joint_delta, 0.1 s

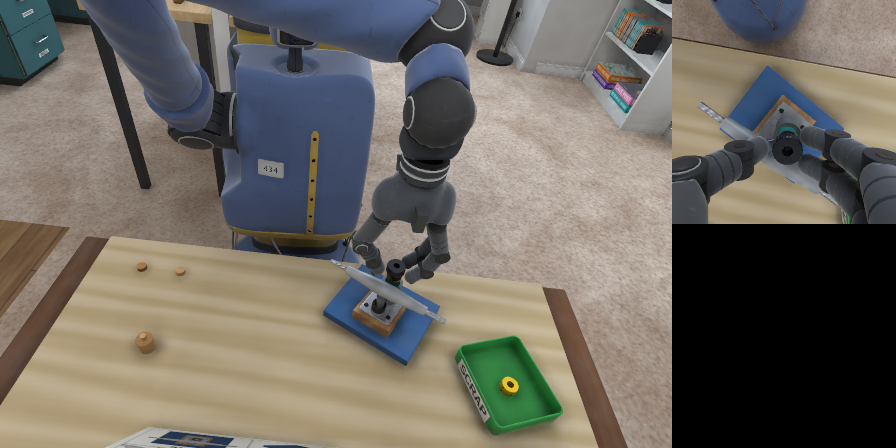R joints 144 3 -105 97 -70 52 95, 573 192 136, -1 -1 -100, -3 100 0, 29, tips 0 -26 177, 15 25 178, -15 25 178. Torso joints 226. Camera 1000 58 625, -72 6 -69, 0 100 8

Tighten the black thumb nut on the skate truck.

R526496466505553518261501t500499500i500501500m500500500 T499
